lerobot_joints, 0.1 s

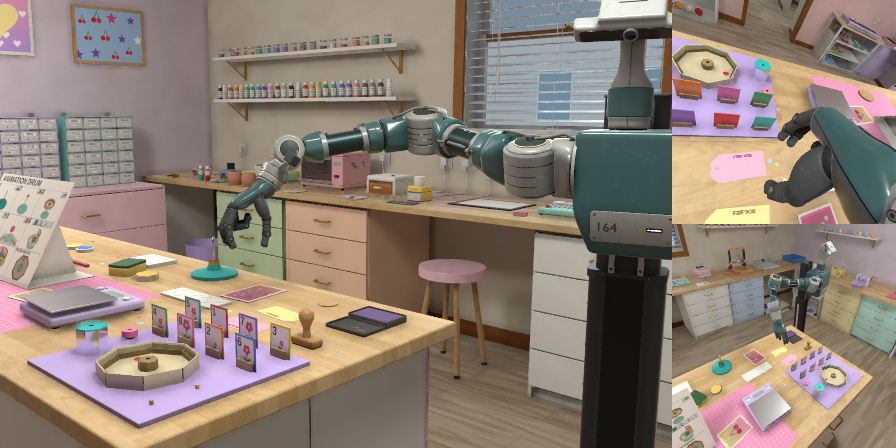R joints 72 127 -87 78 123 -45 -14, 178 -743 173, 14 14 -98, 73 -68 1, 54, tips 15 13 125, 24 81 125, 6 81 125, -10 40 66, -22 39 59. Torso joints 629. Base. Camera 1387 139 459, -86 -47 -16, -48 88 0
{"j1.pos": 71.7, "j2.pos": 127.5, "j3.pos": -87.5, "j4.pos": 77.6, "j5.pos": 123.1, "j6.pos": -45.3, "j7.pos": -13.6, "grip.pos": 56, "thumb_x.pos": 15.1, "thumb_y.pos": 12.7, "thumb_z.pos": 124.5, "index_x.pos": 23.8, "index_y.pos": 81.4, "index_z.pos": 125.3, "middle_x.pos": 6.1, "middle_y.pos": 81.3, "middle_z.pos": 125.3, "ring_x.pos": -9.7, "ring_y.pos": 40.0, "ring_z.pos": 66.5, "little_x.pos": -21.6, "little_y.pos": 39.5, "little_z.pos": 59.2, "t1.pos": 628.9, "forward.pos": 0.0, "left.pos": 0.0, "turn_left.pos": 0.0}

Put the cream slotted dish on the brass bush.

{"j1.pos": 64.6, "j2.pos": 121.5, "j3.pos": -82.0, "j4.pos": 79.1, "j5.pos": 118.8, "j6.pos": -41.7, "j7.pos": -6.7, "grip.pos": 56, "thumb_x.pos": 15.2, "thumb_y.pos": 12.8, "thumb_z.pos": 124.5, "index_x.pos": 23.7, "index_y.pos": 81.5, "index_z.pos": 125.3, "middle_x.pos": 6.1, "middle_y.pos": 81.4, "middle_z.pos": 125.3, "ring_x.pos": -9.7, "ring_y.pos": 40.0, "ring_z.pos": 66.8, "little_x.pos": -21.5, "little_y.pos": 39.5, "little_z.pos": 59.2, "t1.pos": 628.6, "forward.pos": -0.1, "left.pos": 0.0, "turn_left.pos": 0.0}
